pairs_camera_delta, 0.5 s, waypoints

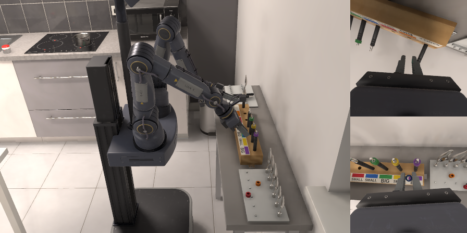R 290 64 1376, 65 62 44, 8 52 -85, 18. L 298 -85 1649, 91 38 -15, 25 -24 94, 17. Base. Camera 916, -5 -85 -52

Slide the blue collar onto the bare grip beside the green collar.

R: position x=+29 y=-104 z=+77 rotation rx=-0.5 ry=-5.8 rz=-3.3 grip=-4 | L: position x=+26 y=-48 z=+113 rotation rx=-9.4 ry=-8.9 rz=+14.8 | base forward=+0 left=+0 turn_left=+0.0
